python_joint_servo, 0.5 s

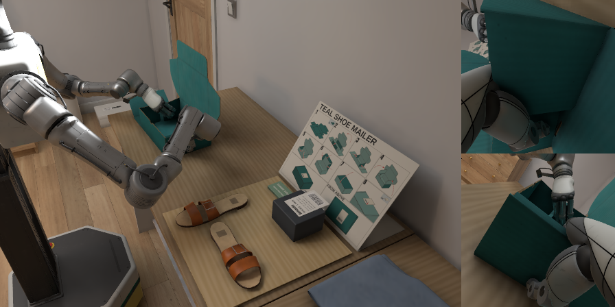R joints 36 45 -38 105 97 -65 -51, 557 -111 25, -2 26 -96, -8 96 26, 14, tips 17 38 131, 24 67 134, 6 69 133, -11 69 130. L joints 15 44 -38 126 31 -50 -42, 583 165 33, 70 5 -71, -7 100 0, 0, tips 17 -42 133, 25 -55 136, 8 -54 135, -11 -52 131. Torso joints 702. Base. Camera 163 -1292 857, 37 73 -57, 89 -45 0
right.servo_j([0.624, 0.783, -0.669, 1.836, 1.686, -1.129, -0.886])
right.gripper.move(0.014)
right.move_thumb(0.017, 0.038, 0.131)
right.move_index(0.024, 0.067, 0.134)
right.move_middle(0.006, 0.069, 0.133)
right.move_ring(-0.011, 0.069, 0.130)
left.servo_j([0.269, 0.765, -0.660, 2.194, 0.535, -0.865, -0.726])
left.gripper.move(0.000)
left.move_thumb(0.017, -0.042, 0.133)
left.move_index(0.025, -0.055, 0.136)
left.move_middle(0.008, -0.054, 0.135)
left.move_ring(-0.011, -0.052, 0.131)
torso.move(0.702)
base.move(0.000, 0.000, 0.000)

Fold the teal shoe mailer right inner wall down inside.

right.servo_j([0.623, 0.783, -0.671, 1.832, 1.686, -1.132, -0.887])
right.gripper.move(0.000)
right.move_thumb(0.018, 0.058, 0.125)
right.move_index(0.023, 0.054, 0.130)
right.move_middle(0.006, 0.063, 0.132)
right.move_ring(-0.011, 0.068, 0.130)
left.servo_j([0.267, 0.763, -0.662, 2.190, 0.534, -0.857, -0.730])
left.move_thumb(0.021, -0.076, 0.115)
left.move_index(0.020, -0.034, 0.124)
left.move_middle(0.006, -0.045, 0.130)
left.move_ring(-0.011, -0.047, 0.128)
torso.move(0.701)
